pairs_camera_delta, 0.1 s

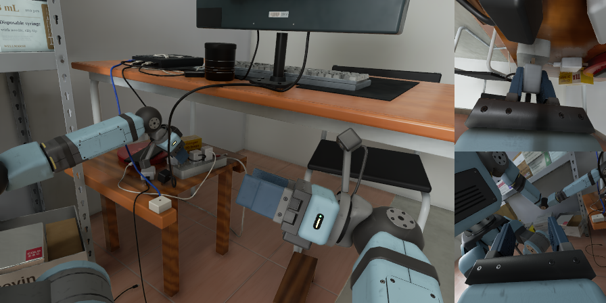R 36 48 414, -91 -34 22, 25 -5 97, 60. L -152 14 992, 42 60 68, -68 -30 67, 25. Camera 444, 4 -93 -36

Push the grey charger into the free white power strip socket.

R: position x=+0 y=+0 z=+0 | L: position x=+3 y=-1 z=+2 grip=-25
